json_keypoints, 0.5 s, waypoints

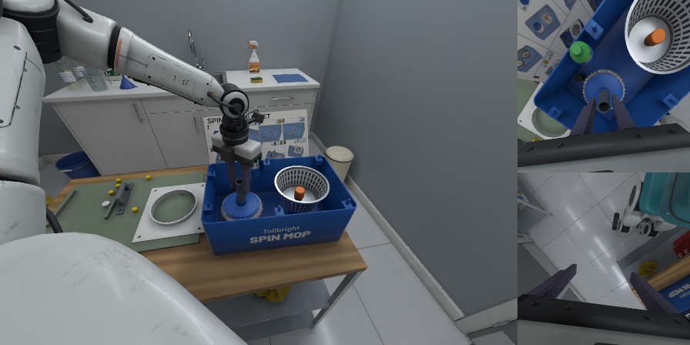R 301 -300 322, 0 0 -100, 0 100 0, 128. L 445 325 165, 0 0 -100, 0 -100 0, 37. Base. Head 34 40. Camera 140 48 567, 63 43 -65, 56 -83 0
{"right": {"points": [300.8, -299.7, 441.6, 300.7, -373.9, 321.8, 300.8, -225.9, 321.4]}, "left": {"points": [444.8, 325.8, 285.1, 444.9, 296.7, 165.2, 444.7, 354.0, 165.0]}, "base": [0.0, 0.0, 0.000], "head": [0.599, 0.701]}

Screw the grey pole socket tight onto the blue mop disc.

{"right": {"points": [300.8, -299.9, 441.4, 300.8, -374.1, 321.5, 300.8, -226.1, 321.2]}, "left": {"points": [444.5, 325.4, 285.4, 469.9, 310.9, 165.5, 420.2, 339.5, 165.2]}}
